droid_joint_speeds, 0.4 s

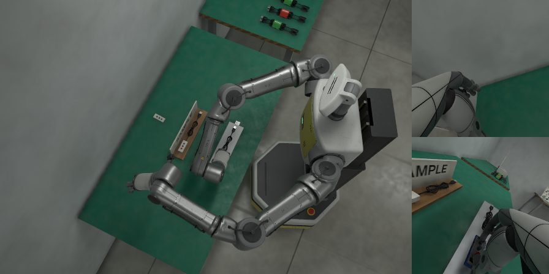R joints 98 1 -108 61 -68 98 6, 497 81 27, 6 -6 -100, -38 -92 3, 19, tips 16 26 122, 17 74 123, 7 47 76, -11 44 68. L joints 89 62 -69 70 -100 68 -151, 774 277 298, 0 0 -100, -100 0 0, 104, tips 9 10 133, 25 -112 135, 6 -113 135, -11 -113 131. Torso joints 674. Camera 505 637 1780, 3 -36 -93, -100 -4 -1

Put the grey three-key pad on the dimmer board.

[-0.06, -0.01, 0.01, -0.14, 0.06, 0.09, -0.19, 0.85, 0.000, 0.000, 0.000, 0.000, 0.000, 0.000, 0.000, 0.000, 0.000, 0.000, 0.000, 0.000, 0.00, 0.00, 0.00, 0.00, 0.00, 0.00, 0.00, 0.00, 0.000, 0.000, 0.000, 0.000, 0.000, 0.000, 0.000, 0.000, 0.000, 0.000, 0.000, 0.000, 0.000]
